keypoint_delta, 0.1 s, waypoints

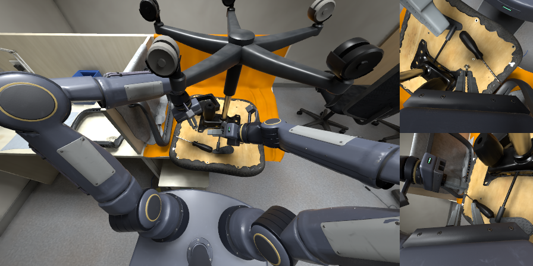R 53 441 313, -74 55 39, 66 70 25, 23. L -25 478 382, 29 96 -4, -90 26 -35, 4. Base. Head 9 54. Camera 648, 0 81 58, 100 0 0

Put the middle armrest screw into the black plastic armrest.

R501500500499500500499500500 L495501485525494513513493515 B500500500 E500500
